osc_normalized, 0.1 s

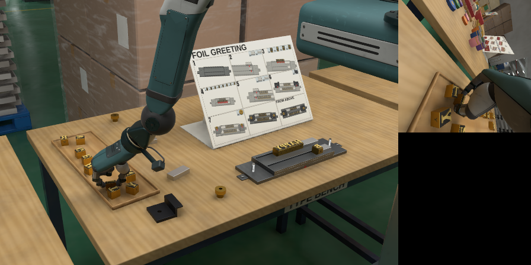R 510 389 875, 38 -14 -92, 35 94 1, 12, tips 15 28 124, 15 66 125, 7 43 73. Base. Camera -369 705 1450, 76 -49 -43, -54 -84 1

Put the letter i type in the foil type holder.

[0.003, 0.005, 0.000, 0.019, 0.027, -0.047, 0.80, 0.000, 0.000, 0.000, 0.000, 0.000, 0.000, 0.000, 0.000, 0.000, 0.000, 0.000, 0.000]
